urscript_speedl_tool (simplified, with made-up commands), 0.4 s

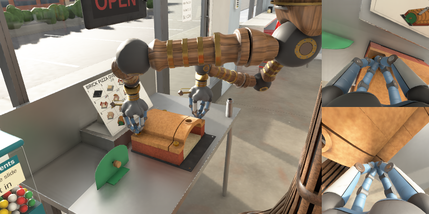R 186 655 1240, -3 100 1, 57 1 82, 3, tips 0 -12 181, 9 -4 180, 6 10 179, -6 1 179. L -146 659 1114, 2 100 5, -59 -3 81, 0, tips 0 10 178, 6 -11 175, -8 -3 175, -14 9 179. Base. Camera 787, -2 43 90, 100 4 0

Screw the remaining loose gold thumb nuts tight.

right: speedl(in_tool([0.004, 0.002, -0.048, 0.01, -0.01, 0.02]), a=5)
right: rq_move(255)
right: set_thumb([0.000, -0.042, 0.020])
right: set_index([0.060, -0.001, 0.029])
right: set_middle([0.005, 0.053, 0.031])
right: set_ring([-0.060, -0.002, 0.029])
left: speedl(in_tool([0.000, 0.003, -0.036, 0.00, 0.00, 0.00]), a=5)
left: rq_move(255)
left: set_thumb([0.000, 0.030, 0.017])
left: set_index([0.046, -0.009, 0.025])
left: set_middle([-0.003, -0.047, 0.026])
left: set_ring([-0.040, 0.004, 0.027])
set_base([0.000, 0.000, 0.000])
